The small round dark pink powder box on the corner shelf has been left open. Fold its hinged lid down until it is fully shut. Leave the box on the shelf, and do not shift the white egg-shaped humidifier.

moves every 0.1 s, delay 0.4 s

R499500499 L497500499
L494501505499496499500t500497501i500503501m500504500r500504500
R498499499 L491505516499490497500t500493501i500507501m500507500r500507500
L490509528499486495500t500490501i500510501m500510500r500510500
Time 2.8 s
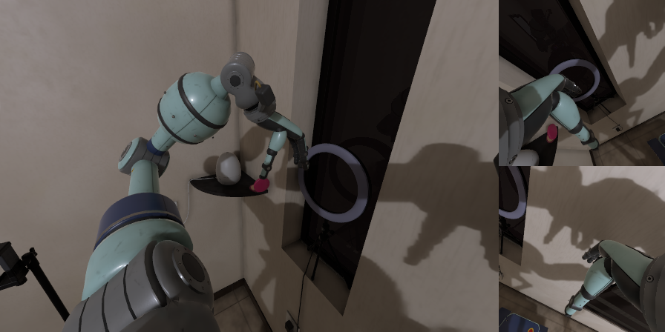C521 R573549273500600500588501547096t515488623i521606624m504606625r487607622e598502193 L523538343500600501411501454096t515512623i521394624m504394625r487393622e432535352

Re504506500 L489511537499483495500t500489500i500510500m500511500r500510500e526545513
L489513541499481495500t500490500i500510500m500511500r500511500e513534504
L488513541500481496500t500490500i500510500m500511500r500511500e499521498
L488511540501481496500t500489500i500511500m500511500r500511500e492512496
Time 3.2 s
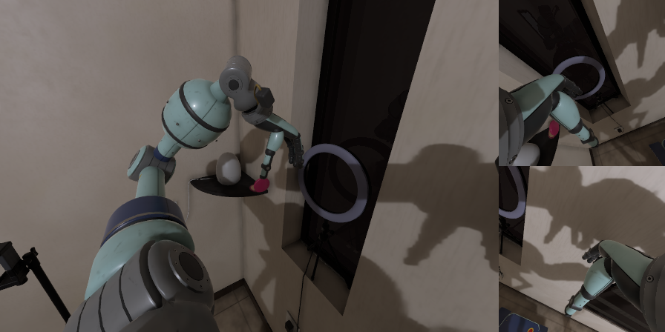C521 R573549273499600500588501547096t515488623i521606624m504606625r487607622e598502193 L521539350505600500418504443089t515505624i521402626m504401625r488400622e440547357

L488511540500481496500t500488500i500511500m500511500r500511500e489507495
L489513541500481495500t500489500i500511500m500511500r500511500e487504494
L490514542500481495500t500490500i500506500m500507500r500507500e490505495
L490515542500481495500t500498500i500505500m500505500r500505500e493505496
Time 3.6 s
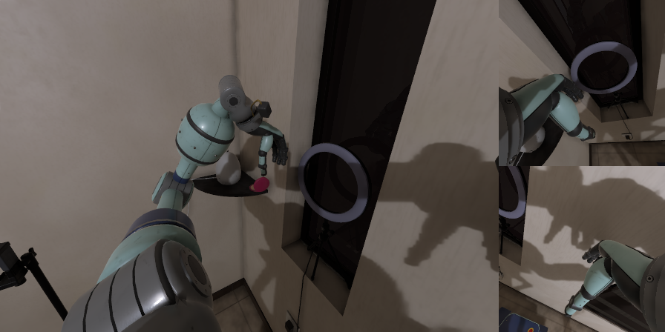C521 R572549273499600500588501547096t515488623i521606624m504606625r487607622e598502193 L518544367513599500437508423063t515492624i521415626m504415625r488414622e443562357

L491514541501481495500t500498500i500504500m500504500r500504500
L491516539501481495500t500501500i500501500m500501500
L491518539500481495500t500492499i500505499m500502499
L493520539500481495500t500499500i500501500m500501500
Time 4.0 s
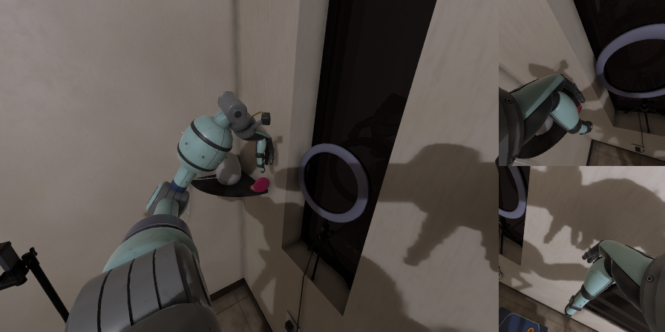C521 R572549273499600500588501547096t515488623i521606624m504606625r487607622e598502193 L514550385520598503462510408041t515481624i521425626m504425625r488425622e440568355

L495523537500481495500t500498500i500502500
L496524533500481494500i500499500
L498525527500481494500
L500524519501483495500i500499500
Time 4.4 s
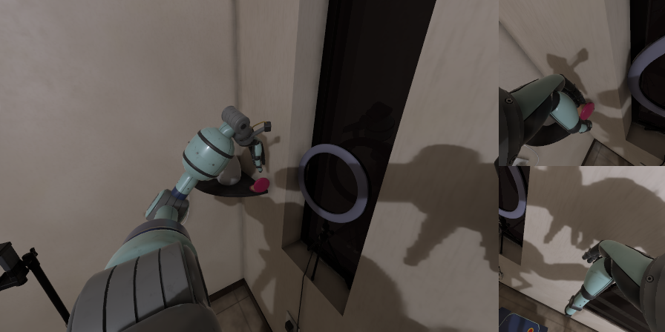C521 R572549273499600500588501547096t515488623i521606624m504606625r487607622e598502193 L512558403525596508489511401034t515477624i521430625m504428625r488428622e440573353

L502521511501485496500
L502514504500490497500
L500505500
hold
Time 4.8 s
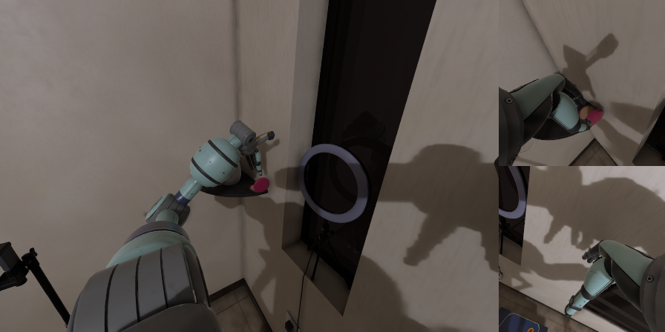C521 R572549273499600500588501547096t515488623i521606624m504606625r487607622e598502193 L512568415530594515517510402035t515478624i521429625m504428625r488428622e441576352

hold
hold
L498499499500500500500
L498499498
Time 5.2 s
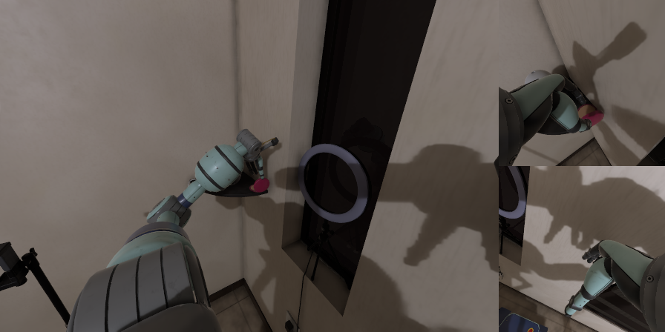C521 R572549273499600500588501547096t515488623i521606624m504606625r487607622e598502193 L513572417531594517526509404035t515478624i521428625m504428625r488428622e441577352

hold
hold
L498500498
L498505499501500500500t500496500i500504500m500504500r500504500
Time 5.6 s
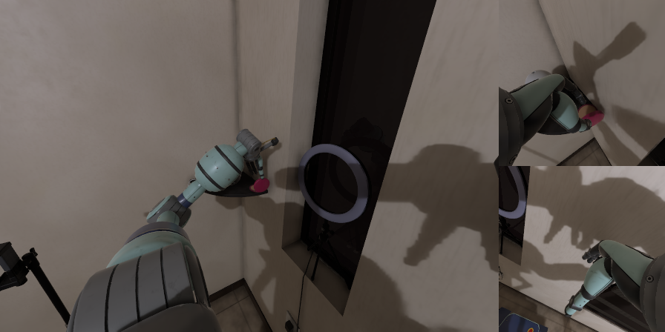C521 R572549273499600500588501547096t515488623i521606624m504606625r487607622e598502193 L513572417531594517526509404035t515478624i521428625m504428625r488428622e441577352

L498511500t500495500i500505500m500505500r500505500
L500515501501500500500i500505500m500505500r500505500e500498501
L502514502t500496500i500505500m500505500r500505500
L502512502t500496500i500505500m500505500r500505500
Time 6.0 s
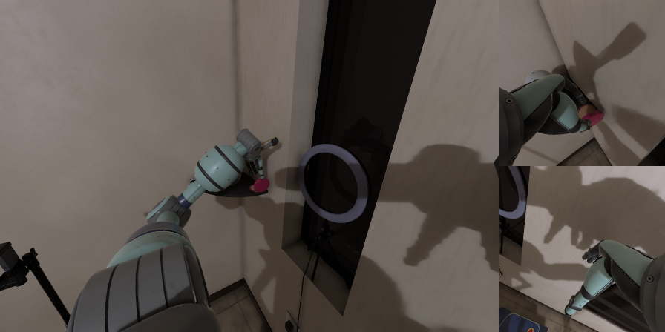C521 R572549273499600500588501547096t515488623i521606624m504606625r487607622e598502193 L513573417531594518526510404034t515478624i521429625m504429625r488429622e441577352

L501508501t500496500i500505500m500505500r500505500
L500505500500501500500t500496500i500505500m500505500r500505500
L499503499t500496500i500505500m500505500r500505500
L499502499t500496500i500505500m500505500r500505500
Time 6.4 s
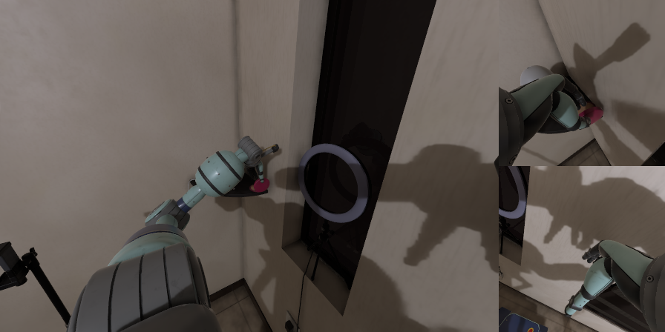C521 R572549273499600500588501547096t515488623i521606624m504606625r487607622e598502193 L514579418530593519527511404021t515472624i521436625m504436625r488435622e440579351

L499501499t500496500i500505500m500505500r500505500
L498500501496500498500t500495500i500505500m500505500r500505500
L496500504492500497500t499500500i500501500m500505500r500505500
L495500508487500495500t500495499i500503499m500501499r500505500
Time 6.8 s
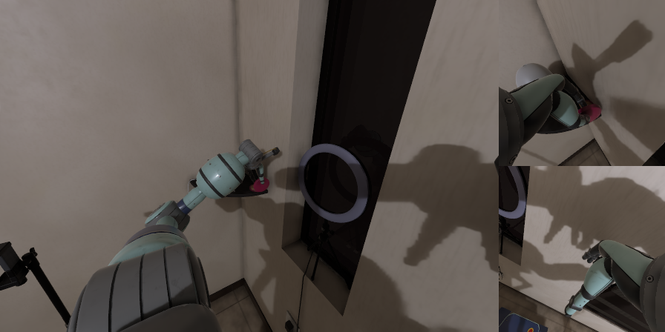C521 R572549273499600500588501547096t515488623i521606624m504606625r487607622e598502193 L514580418530593519526511404011t515467624i521442626m504442625r488442622e440580351

L494500510484500494500t501488496i500506498m500502498r500504500
L493501510482500493500t502481494i499508497m500502498
L492502509482500493500t501480493i499509496m500503498r500503499
L492503508484500494500i499511496m500505498r501504498
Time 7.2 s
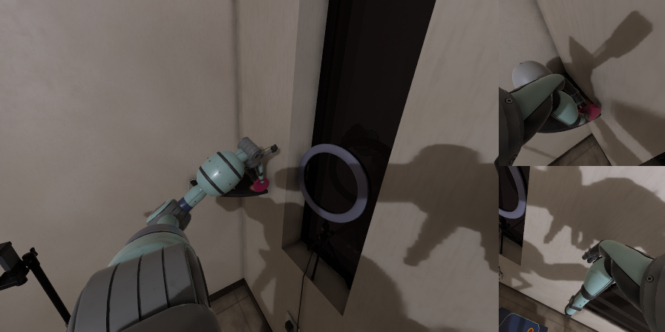C521 R572549273499600500588501547096t515488623i521606624m504606625r487607622e598502193 L514580420534594508526499404008t515468625i521445626m504446626r487447622e442578352

L493503506487500495500
L495502502492500497500
hold
hold
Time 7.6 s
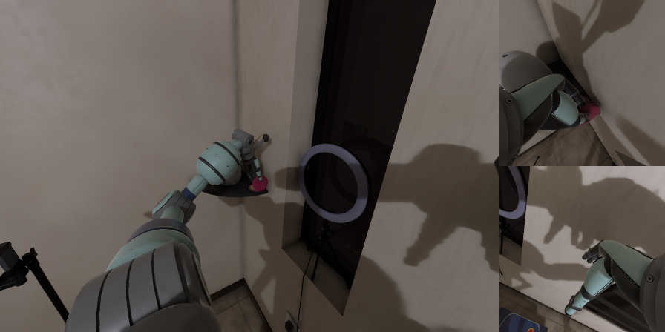C521 R572549273499600500588501547096t515488623i521606624m504606625r487607622e598502193 L512581424543589485525472407006t516465624i521444626m504446625r487449622e445572356

hold
hold
hold
L498502497
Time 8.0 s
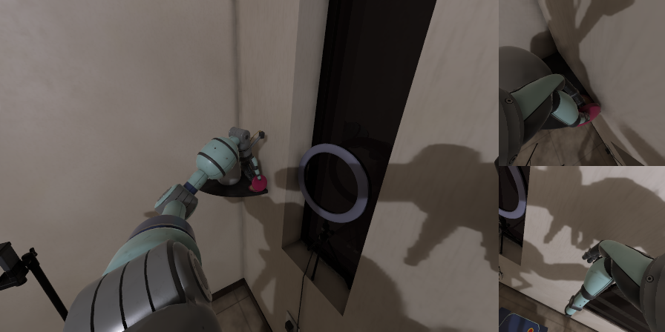C521 R572549273499600500588501547096t515488623i521606624m504606625r487607622e598502193 L512581425545587478524465409005t516466625i521445626m504446625r488449622e446570356

hold
hold
L497502498499500499500t500486496i499508497m501503499r500502499
L497502499498500499500t500495499i500503499m500501500r500501500
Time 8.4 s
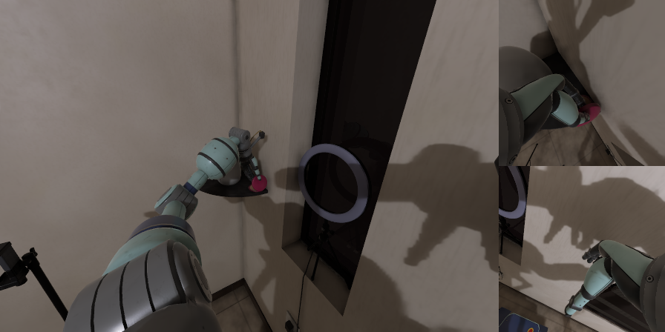C521 R572549273499600500588501547096t515488623i521606624m504606625r487607622e598502193 L512581425545587479524465409005t516466625i521445626m504446625r488449622e446570356

L497502499497500499500t500501500i500499500m500499500r500499500
L497502499497500499500
L497502499497500499500i500499500m500499500r500499500
L496502498498500499500t500500499i500499500m500499500r500498500
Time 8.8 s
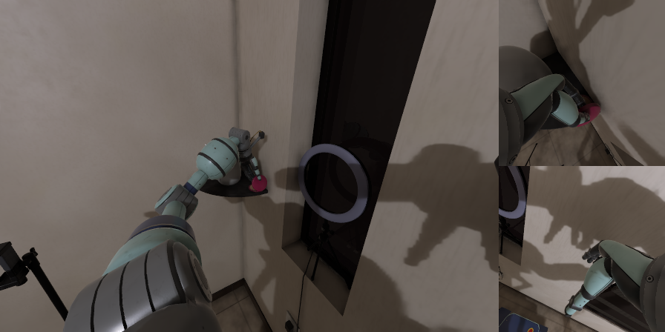C521 R572549273499600500588501547096t515488623i521606624m504606625r487607622e598502193 L512581426546586477524464410006t516466625i521445626m504446625r487449622e446570357

Lt500502500i500497500m500497500r500497500
Lt500506500i500492500m500491500r500492500
Lt499507500i500492500m500491500r500490500
Lt499504500m500493500r500492499
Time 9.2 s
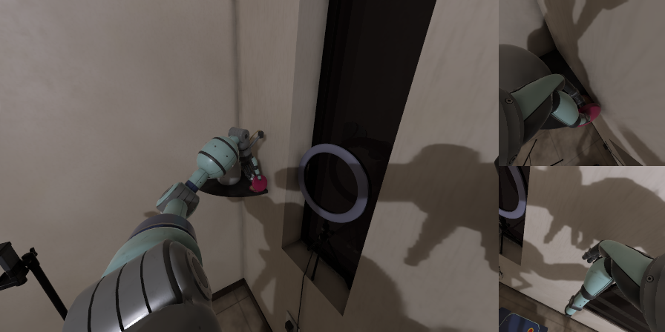C521 R572549273499600500588501547096t515488623i521606624m504606625r487607622e598502193 L512581426546585474523460411009t516468625i521443626m504445625r488447622e447568357

Lt499500500r500493500
Lt500498500r500496500
L497496499503497498500t500498500
L495488501508493496500
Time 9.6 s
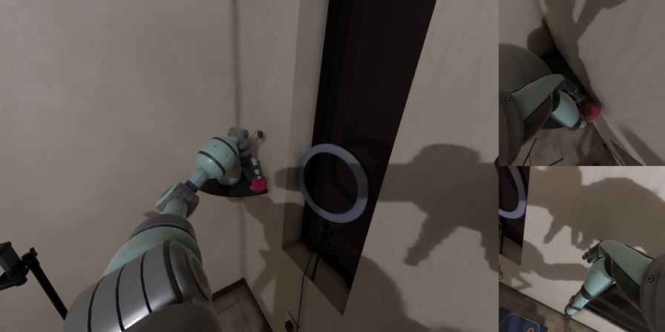C521 R572549273499600500588501547096t515488623i521606624m504606625r487607622e598502193 L511581426547585474523460411024t515474625i521435626m504436625r488438622e447569357

L495484501511492494500
L497485499510493495500e499505498
L500488498508494496500e500501500
L501489498507494496500e501501500
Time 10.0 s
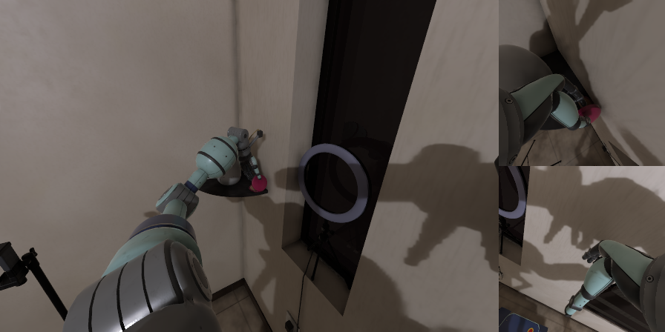C521 R572549273499600500588501547096t515488623i521606624m504606625r487607622e598502193 L511579427550585481527464411023t515472625i521434626m504435625r488434622e446570356

L506489492509493495500
L513486482512492494500
L517493477513491494500
L516504481512491494500
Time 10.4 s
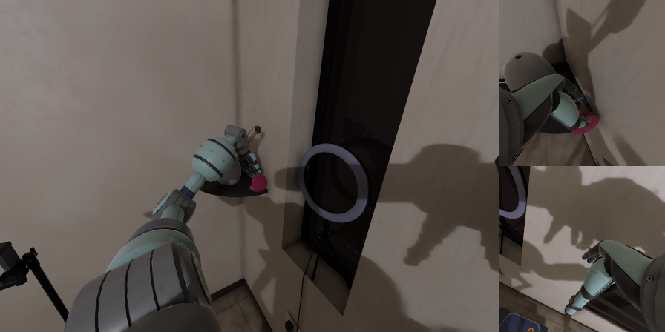C521 R572549273499600500588501547096t515488623i521606624m504606625r487607622e598502193 L511573429557582497534474410023t515472625i521434626m504435625r488434622e444574355

L509515491511491494500
L499520502510492494500
L491521508508494495500
L489518509506496496500
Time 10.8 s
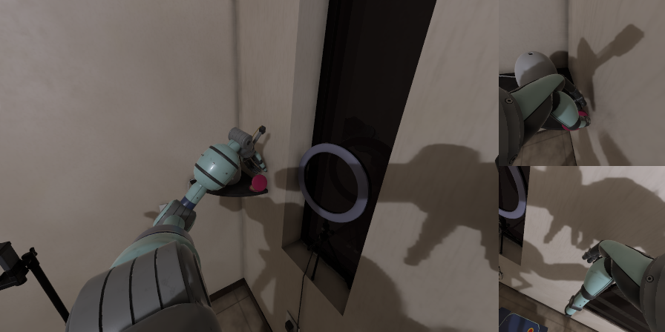C521 R572549273499600500588501547096t515488623i521606624m504606625r487607622e598502193 L518570422562576520544486411023t515472625i521434626m504435625r488434622e445583351

L490515509504497498500
L492514510e501501499
L493514510
L495513508
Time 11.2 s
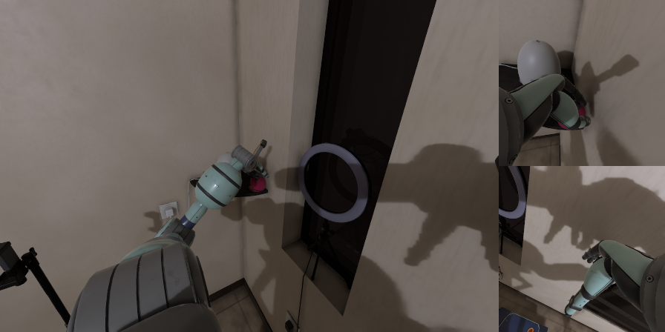C521 R572549273499600500588501547096t515488623i521606624m504606625r487607622e598502193 L516578425565568534552494415023t515472625i521434626m504435625r488434622e444594344

L496512504
L498510500
L499508499
hold
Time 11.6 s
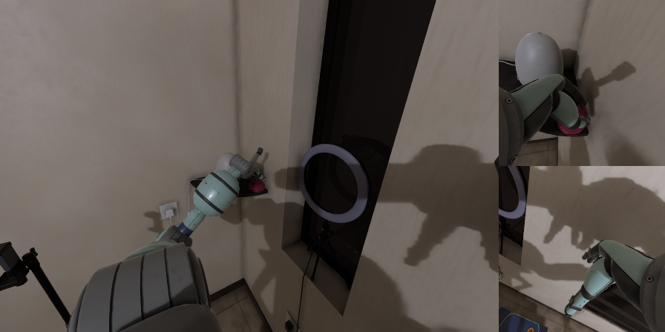C521 R572549273499600500588501547096t515488623i521606624m504606625r487607622e598502193 L514584430565567536553495416023t515472625i521434626m504435625r488434622e443596342

hold
L499506499
L499506499r498500501
L499501498t500503500i500498500m500497500r498496501
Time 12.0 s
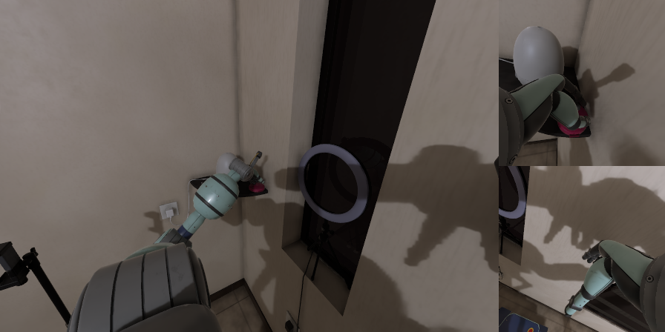C521 R572549273499600500588501547096t515488623i521606624m504606625r487607622e598502193 L513586431565567537553496415023t515472625i521434626m504435625r488434621e443598342

L499493497t500506500i500494500m500494500r498492501
L499481493t500509500i500491500m500491500r498492501
L499467484t500511500i500489500m500489500r500488500e504484514
L499460474t500511500i500489500m500489500r501489500e502482514
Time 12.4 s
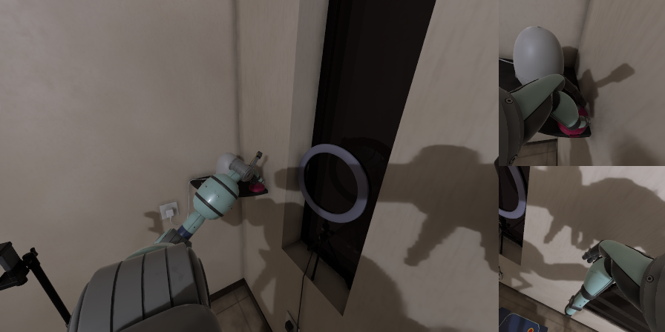C521 R572549273499600500588501547096t515488623i521606624m504606625r487607622e598502193 L513586430564567537553496415024t515472625i521434626m504434625r488434621e443598342

L498461467t500510500i500490499m500490500r501490499e503484512
L498466467e504485511
L499474472e503486510
L499484481r500499500
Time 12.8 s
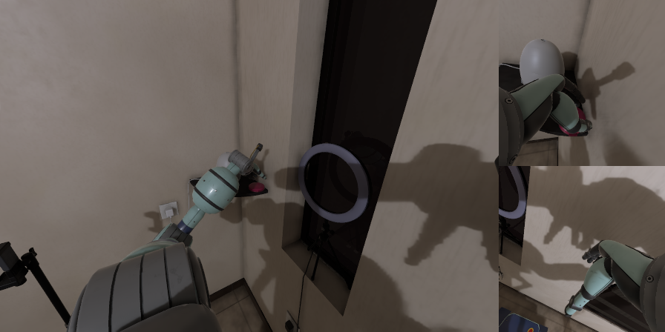C521 R572549273499600500588501547096t515488623i521606624m504606625r487607622e598502193 L513574424564567537553495416048t515484625i521422626m504422625r487421622e442593344

L499492491
hold
hold
hold
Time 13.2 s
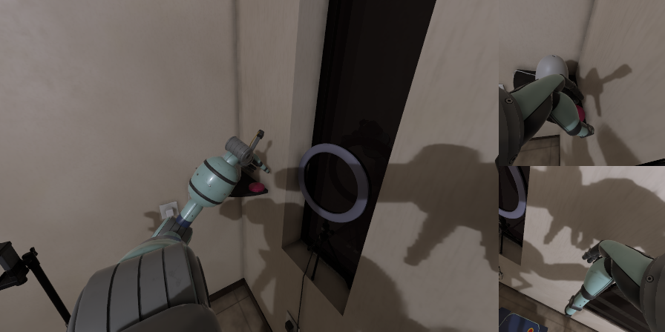C521 R572549273499600500588501547096t515488623i521606624m504606625r487607622e598502193 L513563413565567537553495416060t515490625i521415625m504416625r487415621e443590347

hold
hold
L498499499
hold
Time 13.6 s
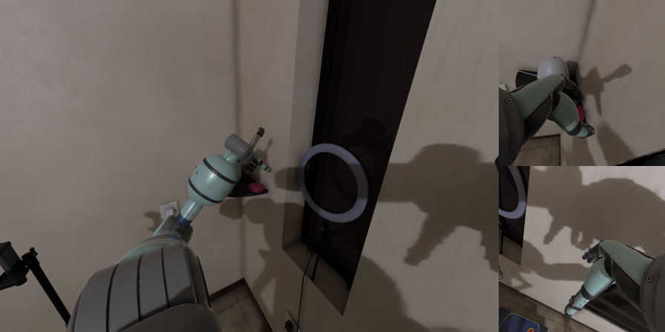C521 R572549273499600500588501547096t515488623i521606624m504606625r487607622e598502193 L513563412564567536553495416060t515491625i521415625m504416625r487415621e443590347

hold
hold
hold
hold
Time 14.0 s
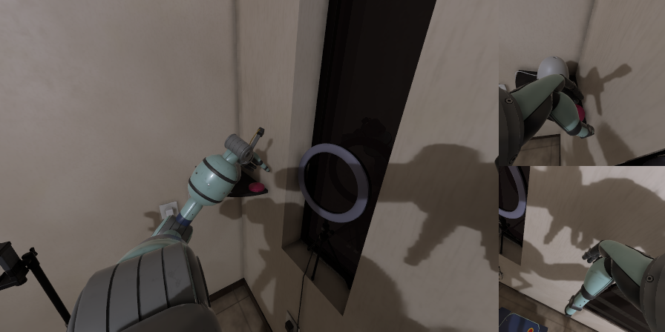C521 R572549273499600500588501547096t515488623i521606624m504606625r487607622e598502193 L513563412565567536553495415060t515491625i521415625m504416625r487415621e443590347

hold
hold
hold
hold
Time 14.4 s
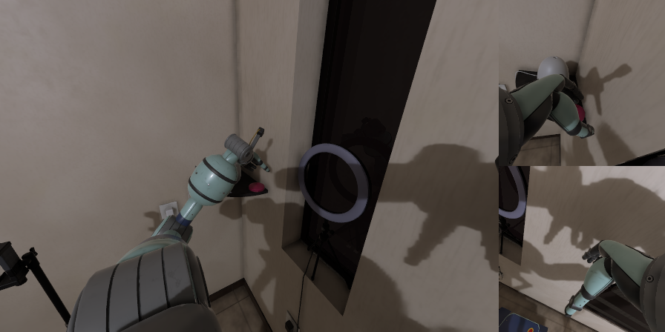C521 R572549273499600500588501547096t515488623i521606624m504606625r487607622e598502193 L513563412565567536553495415060t515491625i521415625m504416625r487415621e443590347

hold
hold
hold
hold
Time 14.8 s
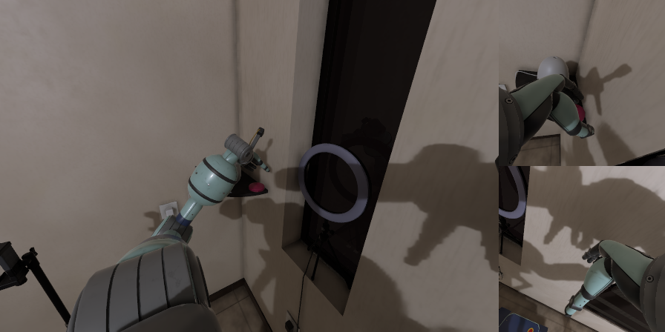C521 R572549273499600500588501547096t515488623i521606624m504606625r487607622e598502193 L513563412565567536553495415060t515491625i521415625m504416625r487415621e443590347

hold
hold
hold
hold
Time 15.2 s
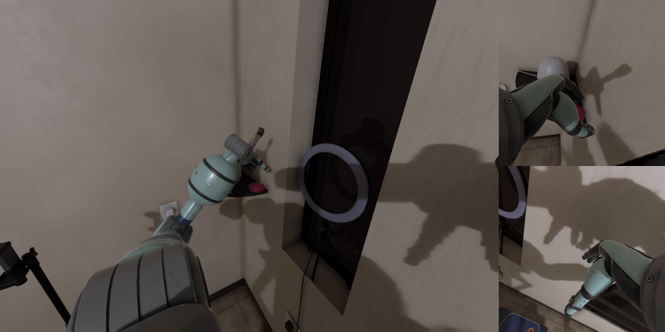C521 R572549273499600500588501547096t515488623i521606624m504606625r487607622e598502193 L513563412565567536553495415060t515491625i521415625m504416625r487415621e443590347

hold
hold
hold
hold
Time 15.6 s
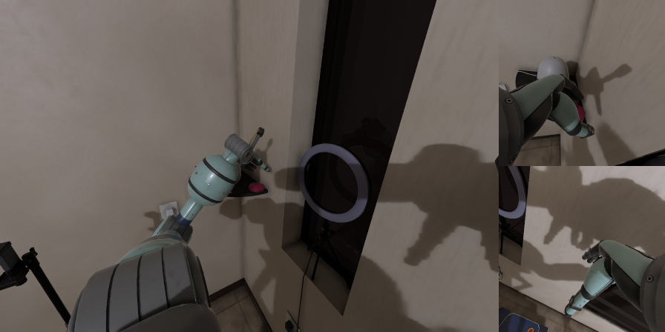C521 R572549273499600500588501547096t515488623i521606624m504606625r487607622e598502193 L513563412565567536553495415060t515491625i521415625m504416625r487415621e443590347

done
